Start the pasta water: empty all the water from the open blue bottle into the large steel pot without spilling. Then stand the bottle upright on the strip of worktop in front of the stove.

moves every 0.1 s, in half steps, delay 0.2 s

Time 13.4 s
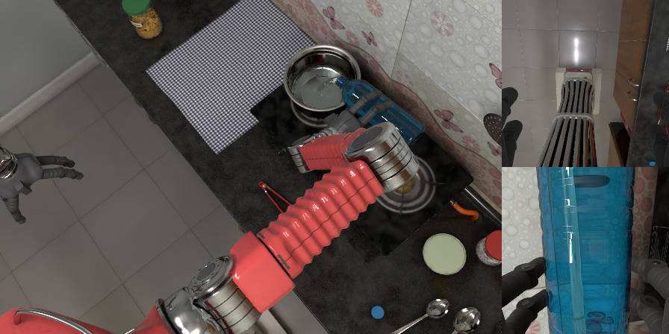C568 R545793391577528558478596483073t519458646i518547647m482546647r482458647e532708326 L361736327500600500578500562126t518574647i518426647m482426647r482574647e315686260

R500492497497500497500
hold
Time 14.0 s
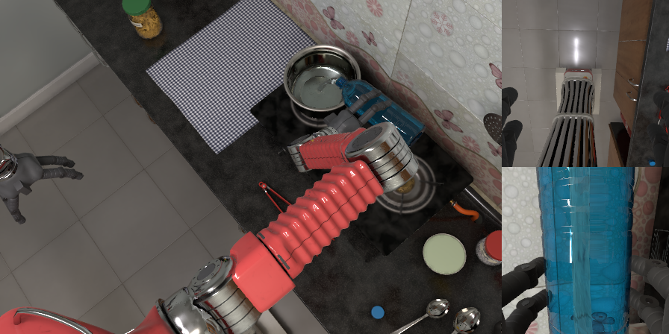C568 R544793391578527557481596480073t519458646i518547647m482546647r482458647e532708326 L361736327500600500578500562126t518574647i518426647m482426647r482574647e315686260

R499492498497500497500
R499492498497500497500
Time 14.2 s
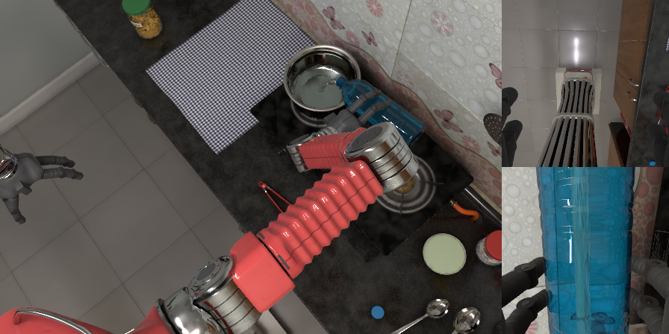C568 R544792391578527557482596479073t519458646i518547647m482546647r482458647e532708326 L361736327500600500578500562126t518574647i518426647m482426647r482574647e315686260

R500492497497500497500
R500494497497500497500
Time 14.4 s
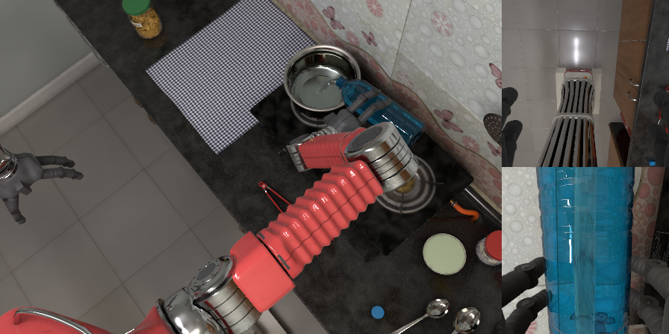C568 R544792391578526556483596478073t519458646i518547647m482546647r482458647e532708327 L361736327500600500578500562126t518574647i518426647m482426647r482574647e315686260

R500494497
hold
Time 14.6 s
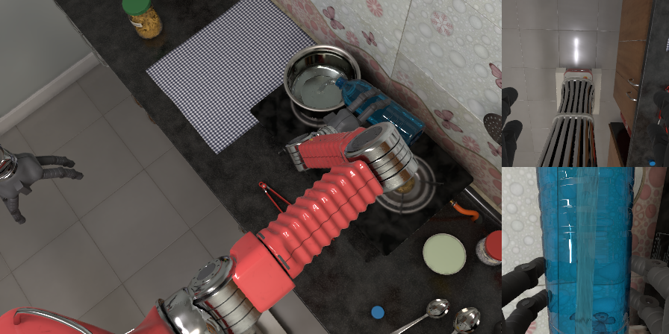C568 R544792391578526556484596478073t519458646i518547647m482546647r482458647e532708327 L361736327500600500578500562126t518574647i518426647m482426647r482574647e315686260

hold
R499494498499500498500
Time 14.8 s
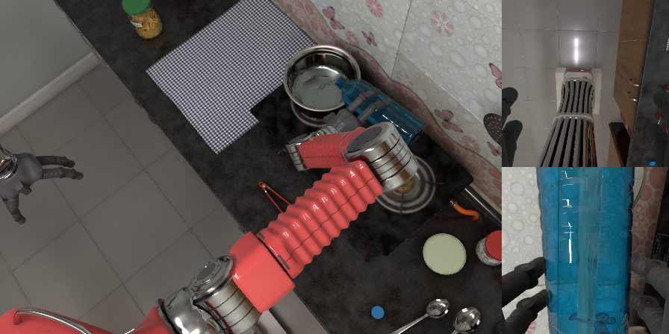C568 R544792391579526556485596477073t519458646i518547647m482546647r482458647e532708327 L361736327500600500578500562126t518574647i518426647m482426647r482574647e315686260

R499492498496500498500
R499492498496500498500
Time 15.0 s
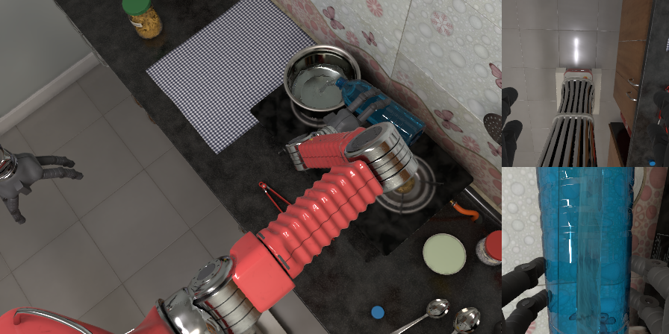C568 R544792391579526556485596477073t519458646i518547647m482546647r482458647e532708327 L361736327500600500578500562126t518574647i518426647m482426647r482574647e315686260

R499492498497500497500
R499492498497500497500
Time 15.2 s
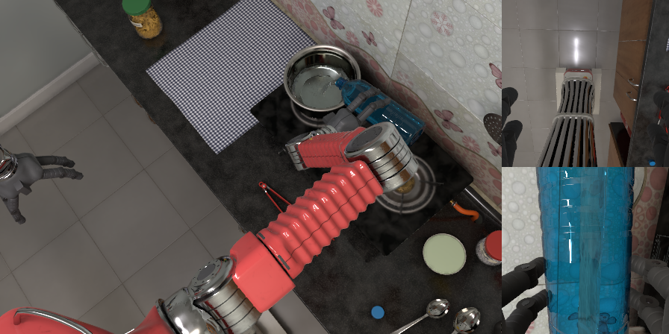C568 R544791391579526556485596475073t519458646i518547647m482546647r482458647e532708327 L361736327500600500578500562126t518574647i518426647m482426647r482574647e315686260

hold
R500494497499500498500
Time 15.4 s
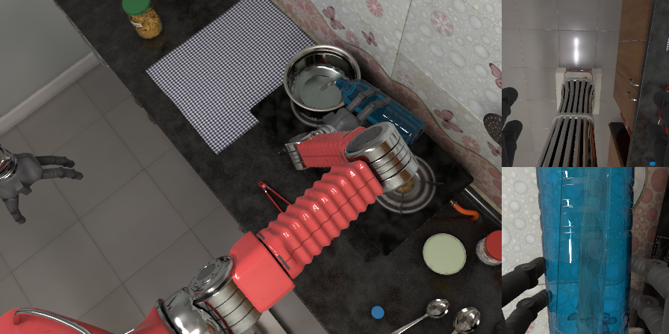C568 R544791391579526555487596474073t519458646i518547647m482546647r482458647e532708327 L361736327500600500578500562126t518574647i518426647m482426647r482574647e315686260

R500494497497500497500
R499494498
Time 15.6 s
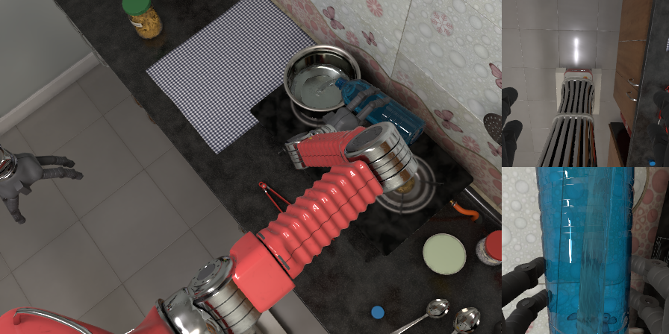C568 R544791391579526555487596474073t519458646i518547647m482546647r482458647e532708327 L361736327500600500578500562126t518574647i518426647m482426647r482574647e315686260

R500494500499500498500
R500494500499500498500
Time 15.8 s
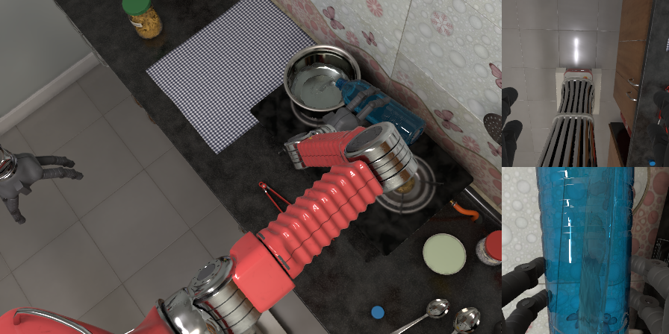C568 R544791391580526555488595473073t519458646i518547647m482546647r482458647e532708327 L361736327500600500578500562126t518574647i518426647m482426647r482574647e315686260

R499492498497500497500
hold
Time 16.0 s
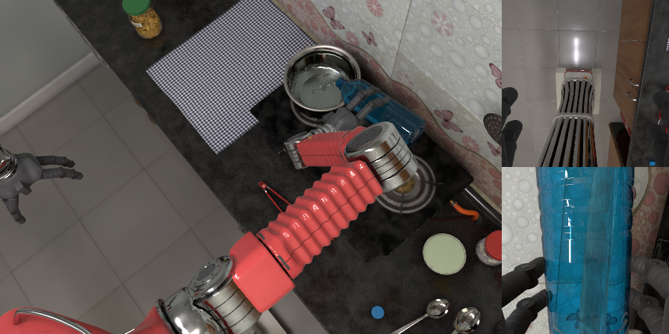C568 R544791392580525555489595472073t519458646i518547647m482546647r482458647e532708327 L361736327500600500578500562126t518574647i518426647m482426647r482574647e315686260

R499494498499500498500
R499494498497500497500
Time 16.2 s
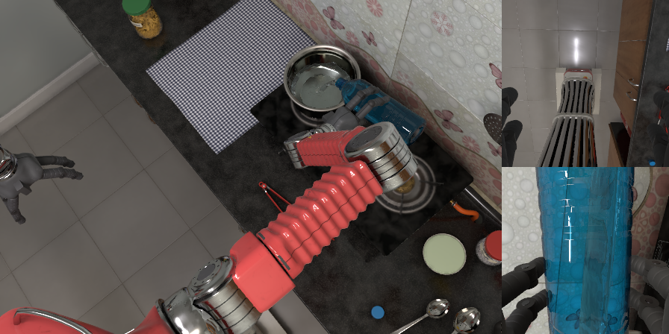C568 R544790392580525554490595471073t519458646i518547647m482546647r482458647e532708327 L361736327500600500578500562126t518574647i518426647m482426647r482574647e315686260

hold
R500494497499500498500
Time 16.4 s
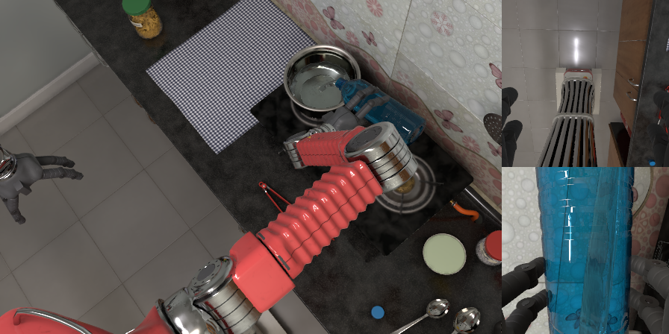C568 R544790392580525554490595471073t519458646i518547647m482546647r482458647e532708327 L361736327500600500578500562126t518574647i518426647m482426647r482574647e315686260

R502494499499500498500
R500492500497500497500
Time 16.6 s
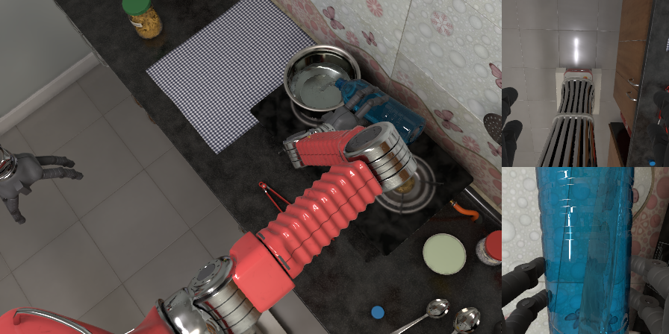C568 R544790392580525554491595470073t519458646i518547647m482546647r482458647e532708327 L361736327500600500578500562126t518574647i518426647m482426647r482574647e315686260

hold
R499494498499500498500
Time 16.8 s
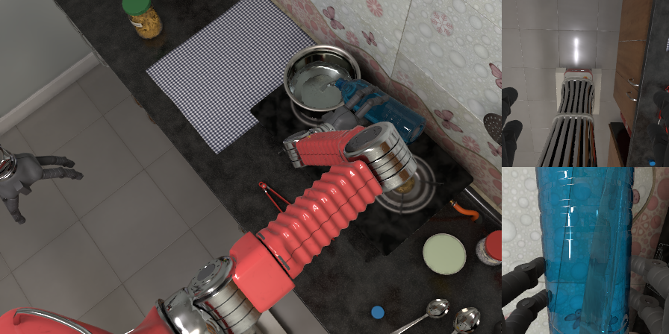C568 R544790392581524554492595469073t519458646i518547647m482546647r482458647e532708327 L361736327500600500578500562126t518574647i518426647m482426647r482574647e315686260

R499494498497500497500
hold
